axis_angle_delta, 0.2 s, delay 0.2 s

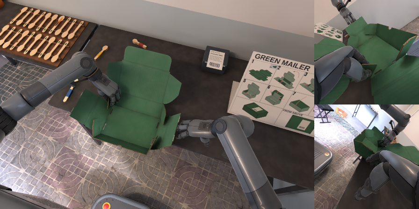R 505 -234 873, -1 5 -100, 3 100 5, 96, tips 17 -12 122, 29 106 124, 6 107 125, -18 107 121. L 571 158 837, -14 -4 -99, 7 100 -5, 0, tips 17 -38 123, 24 -53 124, 6 -52 124, -13 -51 120. Base. Camera 210 -183 1659, 45 15 -88, 32 -95 0

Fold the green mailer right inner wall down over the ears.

right position: 0.3 5.0 3.1; rotation: -0.86 -0.44 0.24 0.5; thumb: 0.0 0.0 0.1; index: 0.0 0.1 0.0; middle: 0.0 0.0 0.0; ring: 0.0 0.0 0.0
left position: -1.8 -0.2 -1.4; rotation: -0.06 -0.96 0.26 8.6; thumb: 0.1 -1.6 -0.6; index: -0.1 1.0 -0.4; middle: 0.0 0.5 -0.2; ring: 0.0 0.1 -0.1
base: 0.0 0.0 0.0
